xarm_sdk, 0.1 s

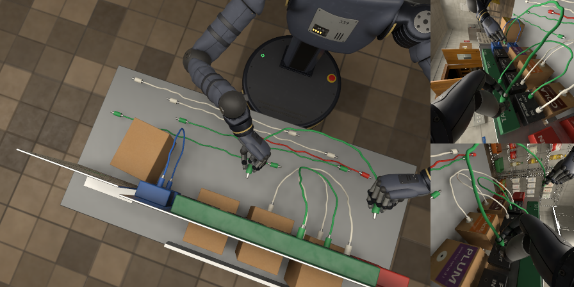R 608 -91 296, 69 0 -72, 0 100 0, 4, tips 14 34 123, 16 60 124, 6 45 62, -10 43 55, -22 42 50. L 607 247 414, 70 2 -71, -2 100 0, 4, tips 15 -34 124, 15 -61 125, 6 -45 63, -10 -43 55, -22 -42 50. Base. Camera 733 -136 1345, -15 -7 -99, -34 94 -2
right.set_servo_cartesian([608.3, -90.8, 296.1, 179.8, 44.0, 180.0])
right.set_gripper_position(38)
right.move_thumb(13.8, 33.5, 123.4)
right.move_index(15.6, 60.5, 124.4)
right.move_middle(6.3, 45.1, 62.3)
right.move_ring(-10.1, 43.4, 55.4)
right.move_little(-22.1, 41.9, 50.4)
left.set_servo_cartesian([606.8, 247.4, 413.8, 179.9, 44.5, -178.7])
left.set_gripper_position(40)
left.move_thumb(15.4, -33.5, 123.9)
left.move_index(15.5, -61.1, 124.7)
left.move_middle(6.1, -44.9, 62.6)
left.move_ring(-10.4, -43.0, 55.5)
left.move_little(-22.3, -41.8, 50.4)
base.move(0.0, 0.0, 0.0)

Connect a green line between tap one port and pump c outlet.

right.set_servo_cartesian([653.0, -84.2, 283.0, 179.6, 44.4, 179.9])
right.set_gripper_position(0)
right.move_thumb(17.8, 56.5, 114.4)
right.move_index(19.6, 37.5, 114.4)
right.move_middle(6.3, 44.4, 63.3)
right.move_ring(-10.3, 43.7, 55.1)
right.move_little(-21.7, 41.9, 50.5)
left.set_servo_cartesian([650.5, 241.8, 401.6, 180.0, 44.6, -179.3])
left.set_gripper_position(0)
left.move_thumb(16.4, -53.5, 116.9)
left.move_index(18.5, -41.1, 116.7)
left.move_middle(6.0, -45.0, 62.9)
left.move_ring(-10.8, -43.4, 56.0)
left.move_little(-22.0, -41.8, 50.4)
base.move(-0.1, 0.0, 0.0)
